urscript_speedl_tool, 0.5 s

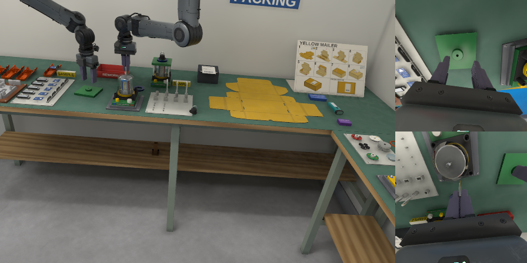R -300 550 1475, 1 100 0, -100 1 -1, 6. L -486 625 1478, 0 100 0, 91 0 -42, 50. Base. Camera 1501, 4 51 86, 100 -9 0

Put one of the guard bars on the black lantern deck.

speedl(in_tool([0.013, 0.053, -0.006, 0.00, 0.00, 0.00]), a=5) # right
rq_move(255) # right
speedl(in_tool([0.002, -0.018, 0.011, 0.00, 0.00, -0.28]), a=5) # left
rq_move(120) # left
set_base([0.000, 0.000, 0.000])
